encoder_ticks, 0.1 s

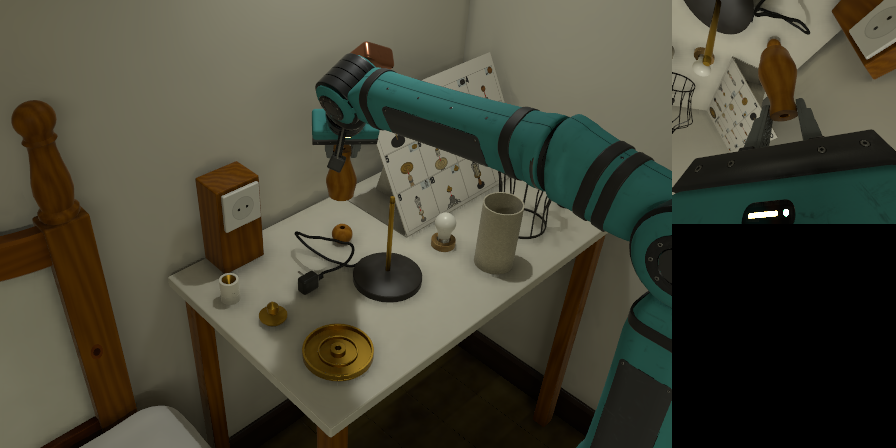R joints 1 -5 103 -25 55 47, 702 -88 283, 45 -35 -82, 62 78 1, 33. Camera -117 668 938, 60 -54 -59, -67 -74 1
2060,1986,3221,1769,2679,2583,33

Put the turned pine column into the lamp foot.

2053,1981,3199,1683,2826,2815,0
